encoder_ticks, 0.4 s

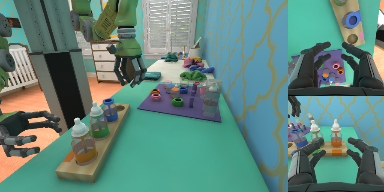R joints -1 -12 32 54 -108 67 148, 551 19 97, 51 85 -14, 86 -52 0, 61, tips 18 -38 147, 18 38 147, -18 38 147, -18 -38 147. L joints 15 -28 87 51 54 -140 74, 453 295 168, 0 -1 -100, -82 -57 0, 28, tips 18 22 147, 18 -22 146, -18 -22 146, -18 22 147. Torso joints 713. Base. Camera 925 160 322, -85 33 -40, 38 92 -5
2041,1912,2416,2664,817,2814,3736,61,18,-38,147,18,38,147,-18,38,147,-18,-38,147,2218,1727,3034,2625,2668,454,2887,28,18,22,147,18,-22,146,-18,-22,146,-18,22,147,713,0,0,2048

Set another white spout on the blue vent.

2041,1912,2416,2662,817,2814,3735,61,18,-38,147,18,39,147,-18,39,147,-18,-39,147,2318,1685,3040,2643,2636,494,2961,27,18,21,147,18,-21,146,-18,-22,146,-18,22,147,713,0,0,2048
